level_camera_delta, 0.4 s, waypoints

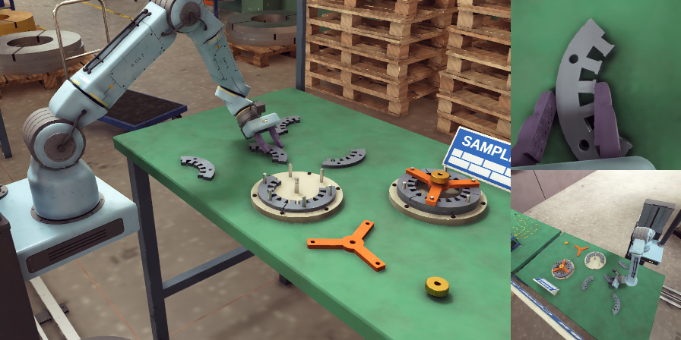R 19 619 1323, 48 66 -58, -77 -1 -64, 38. Base. Camera 636, -1 46 89, 100 2 0

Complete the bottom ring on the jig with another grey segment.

R506443483500500500488 B500500500
